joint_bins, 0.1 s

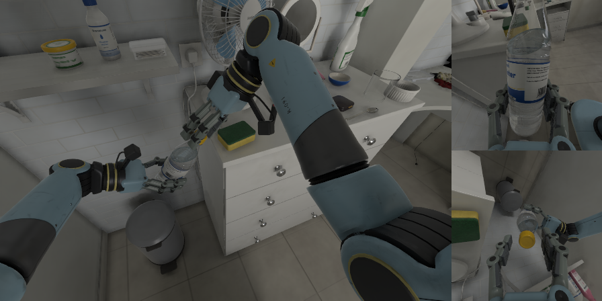R joints 12 -5 104 -153 102 162, 463 -93 1048, 18 52 -83, -49 78 38, 56. L joints 25 -6 43 62 -71 60, 494 -25 910, 9 -89 -45, -98 0 -22, 55. Torso joints 654. Head -21 46. Camera 146 -29 1334, 64 -25 -72, -37 -93 0

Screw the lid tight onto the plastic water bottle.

128 128 128 128 128 128 145 128 128 128 128 128 128 112 128 128 128
